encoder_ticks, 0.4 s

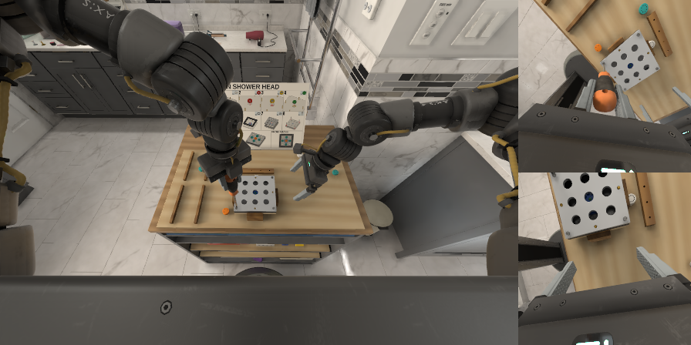R joints 98 36 -116 120 -44 -1 81, 449 -129 130, 1 42 -91, 100 -1 0, 110. L joints 122 9 -110 128 -60 16 -115, 378 76 249, 0 1 -100, 60 -80 0, 33. Torso joints 822. Base. Head 0 54. Camera 124 0 648, 58 0 -81, 0 -100 0
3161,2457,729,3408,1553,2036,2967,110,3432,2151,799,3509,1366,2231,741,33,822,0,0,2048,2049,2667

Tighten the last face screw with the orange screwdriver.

3160,2457,729,3408,1553,2036,2966,110,3437,2154,803,3508,1365,2240,739,0,822,0,0,2048,2049,2667
